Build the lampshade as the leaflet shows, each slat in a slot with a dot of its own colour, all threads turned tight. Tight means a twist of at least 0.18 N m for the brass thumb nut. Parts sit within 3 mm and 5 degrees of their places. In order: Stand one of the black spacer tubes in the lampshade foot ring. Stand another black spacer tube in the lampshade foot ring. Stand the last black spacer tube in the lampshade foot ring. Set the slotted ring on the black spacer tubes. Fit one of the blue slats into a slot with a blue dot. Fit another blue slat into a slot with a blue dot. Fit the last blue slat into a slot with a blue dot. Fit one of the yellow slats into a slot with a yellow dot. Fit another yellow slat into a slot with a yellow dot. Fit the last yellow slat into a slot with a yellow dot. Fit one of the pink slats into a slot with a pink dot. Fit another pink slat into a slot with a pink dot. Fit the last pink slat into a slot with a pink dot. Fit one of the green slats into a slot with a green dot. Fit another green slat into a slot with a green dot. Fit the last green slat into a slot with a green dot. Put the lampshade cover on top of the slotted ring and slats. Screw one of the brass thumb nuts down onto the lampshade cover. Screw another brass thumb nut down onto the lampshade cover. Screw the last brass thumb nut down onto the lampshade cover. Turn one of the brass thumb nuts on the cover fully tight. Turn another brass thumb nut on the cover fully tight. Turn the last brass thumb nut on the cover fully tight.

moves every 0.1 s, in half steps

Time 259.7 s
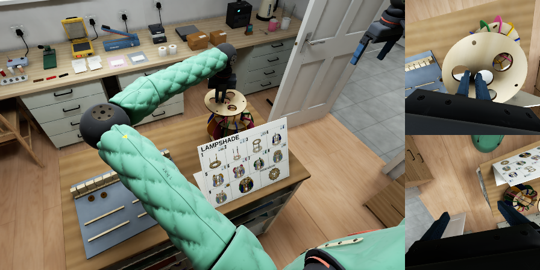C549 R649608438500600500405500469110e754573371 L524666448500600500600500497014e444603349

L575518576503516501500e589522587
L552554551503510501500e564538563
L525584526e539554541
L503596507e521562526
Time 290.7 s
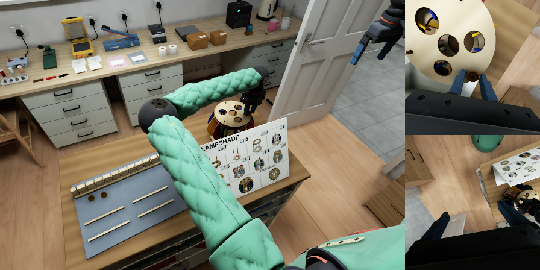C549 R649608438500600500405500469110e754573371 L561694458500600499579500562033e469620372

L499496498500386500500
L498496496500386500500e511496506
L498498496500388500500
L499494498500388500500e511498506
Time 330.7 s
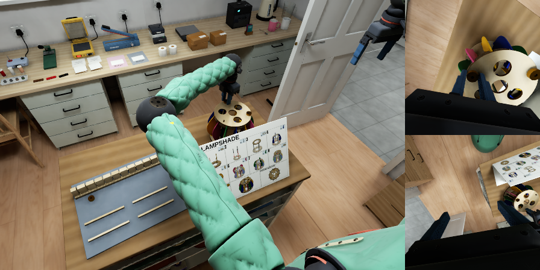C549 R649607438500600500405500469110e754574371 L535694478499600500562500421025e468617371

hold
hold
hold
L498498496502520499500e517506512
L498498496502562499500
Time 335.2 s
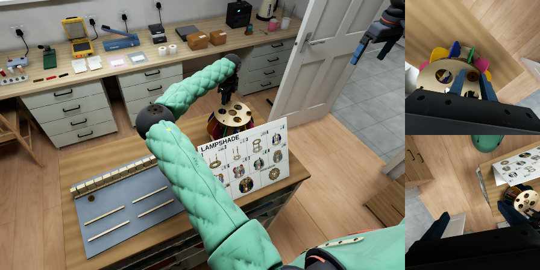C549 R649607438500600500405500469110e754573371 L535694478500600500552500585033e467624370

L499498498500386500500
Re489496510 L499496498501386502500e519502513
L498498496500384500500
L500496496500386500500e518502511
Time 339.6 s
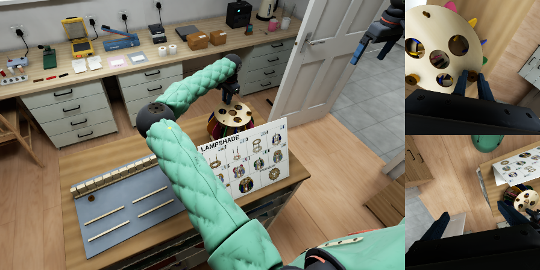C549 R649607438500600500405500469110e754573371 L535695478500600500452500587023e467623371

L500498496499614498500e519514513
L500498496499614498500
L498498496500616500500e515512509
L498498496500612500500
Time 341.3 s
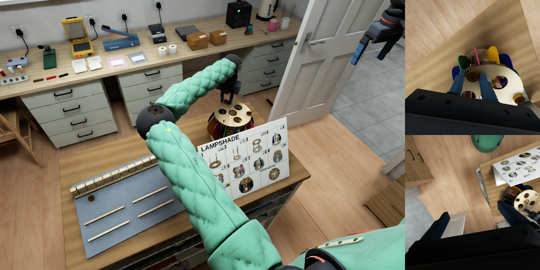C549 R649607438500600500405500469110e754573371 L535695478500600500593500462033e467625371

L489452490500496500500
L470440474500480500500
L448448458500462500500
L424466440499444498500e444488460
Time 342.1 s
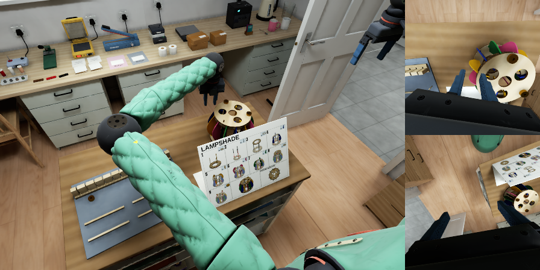C549 R648607438500600500405500469110e754573371 L511683459500600500597500524033e444618351

L404498425498428501500e436502428
L403498424500428500500e440500428
L403498424499428498503
L403498424497428499500
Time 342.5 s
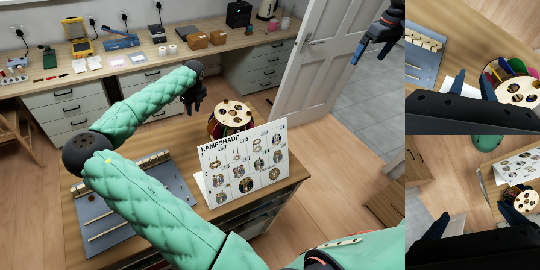C549 R649608438500600500405500469110e754574370 L491684444500600500573500568033e429617334

L400496423498426501500e451502422
L403498424498428501500e456500423
L400496423500426500500e457502416
L403496424500428500500
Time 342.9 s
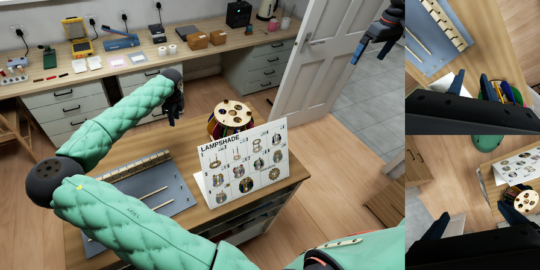C549 R648607438500600500405500469110e754574371 L471683429500600500529500596036e418617314

L402500422498428501500
L403494424498428501500
L402498422500426500500e471504419
Re491492515 L403498424500428500500e476502419
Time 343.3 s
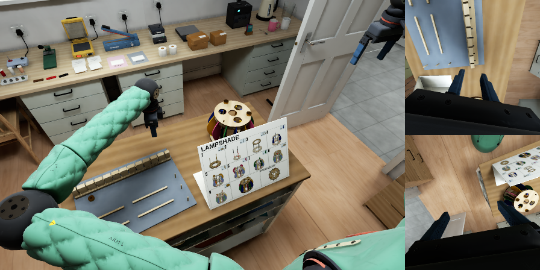C549 R648607438500600500405500469110e754574371 L451683414500600499477501597036e410619293

L404498425500428500500e480502419
L405502423498428501500e484514422
L403494424498426501503e486512423
L403496424498428501500e490506425
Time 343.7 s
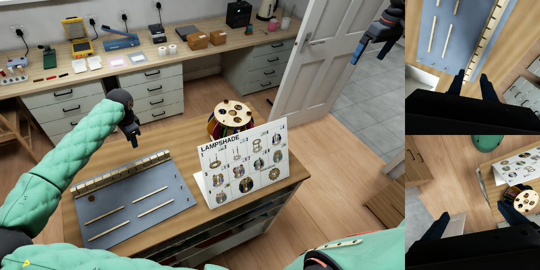C549 R648607438500600500405500469110e754574371 L431683398501600499431501573036e406620274

L403500424500428500500e493504428
L407498426500428500500
L406496425498428501500
L406496425499428503500
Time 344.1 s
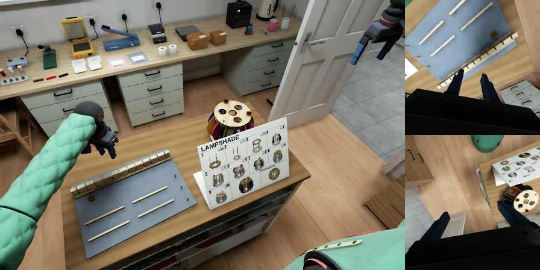C549 R648607438500600500405500469110e754574371 L411684383501600499404501529039e405621256

L408498426499428503500
L413502430500430500500
L420512436500432500500
L435540446498448501500
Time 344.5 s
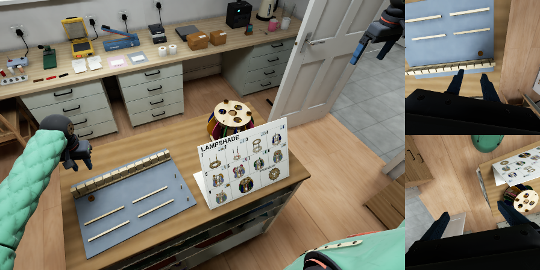C549 R648607438500600500405500469110e754574371 L392685369501600500402501479039e405624242

L456568461499466503500
L477594480e497510508
L493606490500496500500e497510521
L501610497500500500500e496510530
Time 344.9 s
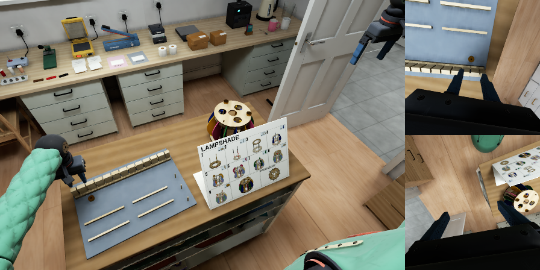C549 R648607438500600500405500469110e754574371 L385703363501600499407500464039e406626240

L504610498
L504600498
L503582497
L504558498
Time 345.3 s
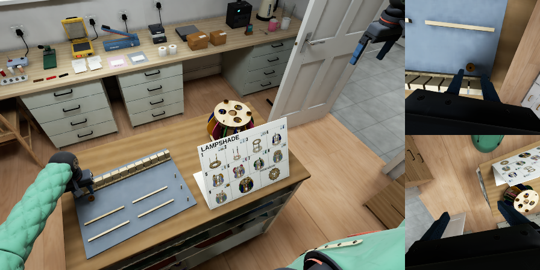C549 R648607438500600500405500469110e754574371 L385725363501600499407500464039e405629244

L504534498
L504512498
hold
hold
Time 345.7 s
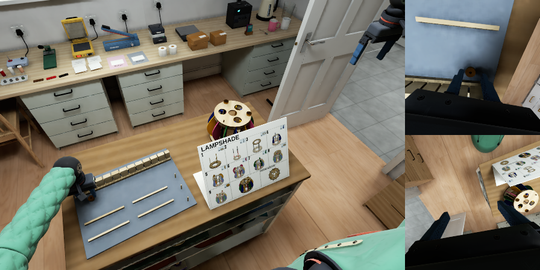C549 R648607438500600500405500469110e754574371 L386730363501600499407500464039e405630246

hold
L501496497
hold
L504496498
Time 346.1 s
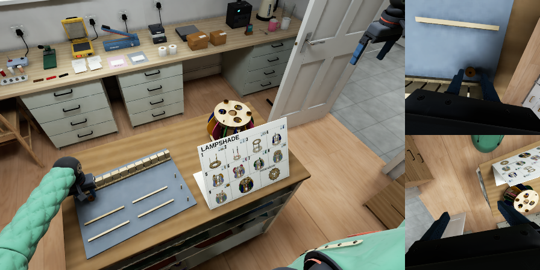C549 R648607438500600500405500469110e754574371 L386730363501600499407500464039e405630246

hold
hold
hold
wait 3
L504502500501512502500
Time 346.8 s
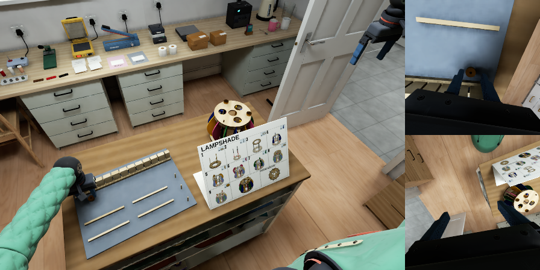C549 R648607438500600500405500469110e754574371 L386730363501600499407500464039e405630246

L506508504501524502500
L506514504501530502500
L503516503500526500495
L504516500500516500500
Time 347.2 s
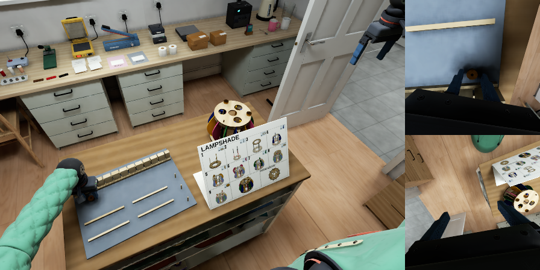C549 R648607438500600500405500469110e754574371 L386733364500600499402500482039e405631247

L504514500
L504508500
hold
hold
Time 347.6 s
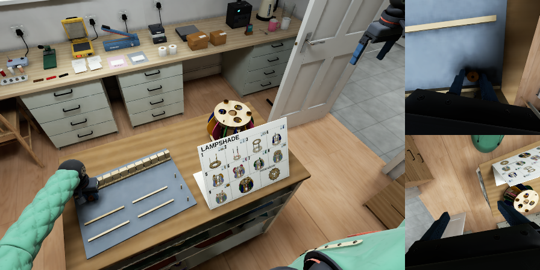C549 R648607438500600500405500469110e754574371 L387735364500600500401500484034e405632248

L501496497500500500478
hold
L502496499
Le499496516
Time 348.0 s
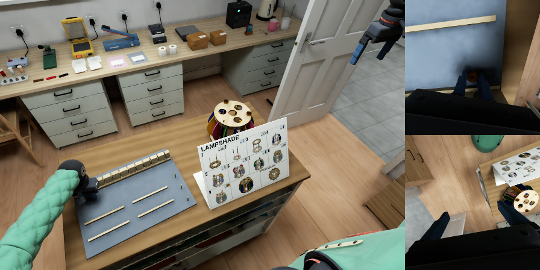C549 R648607438500600500405500469110e754574371 L387735364500600500401500484023e405632248

hold
hold
hold
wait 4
L504496500
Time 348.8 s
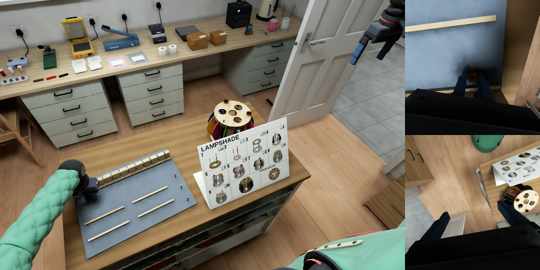C549 R648607438500600500405500469110e754574371 L387735364500600500401500484023e405631248

hold
hold
hold
L501474497
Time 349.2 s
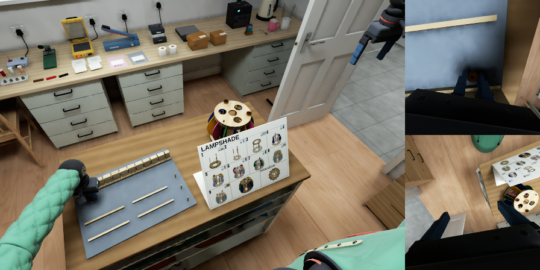C549 R648607438500600500405500469110e754574371 L387735364500600500401500484023e405631249

L501448497
L502414499
L504392498
L504376498
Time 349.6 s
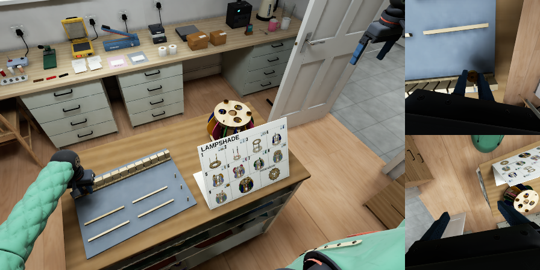C549 R648607438500600500405500469110e754574371 L387718364500600500401500484023e405629244

L504374498500500500500
L502372499e498480496
L504378500e501480502
L517378508500496500500e501482511
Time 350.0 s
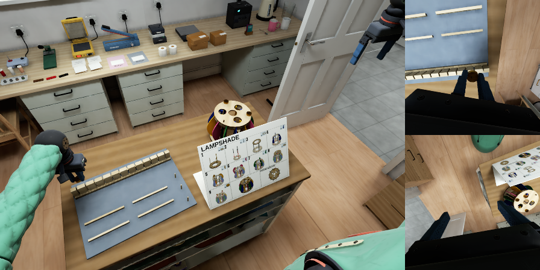C549 R648607438500600500405500469110e754573371 L387693365500600500401500483023e406625239

L537394518500490500500e499484522
L570426538500480500500
L600462555500468500500
L615490564500462500500
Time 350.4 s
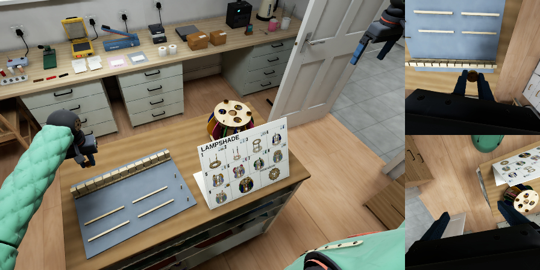C549 R648607438500600500405500469110e754574371 L402680373499600500406500467023e405622245

L617498563500462500500
L620500564499462498500e498488587
L619498562499462498500e501484592
L616496561502462499500e504484595
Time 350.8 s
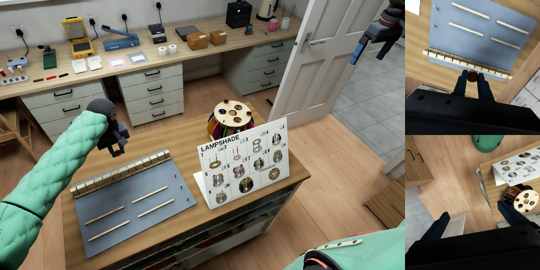C549 R648607438500600500405500469110e754574371 L426681387500600500418499442023e405620259

L616496561502462499500
L617496563500464500500
L618498565500464500500
L618500565500462500500e520490614
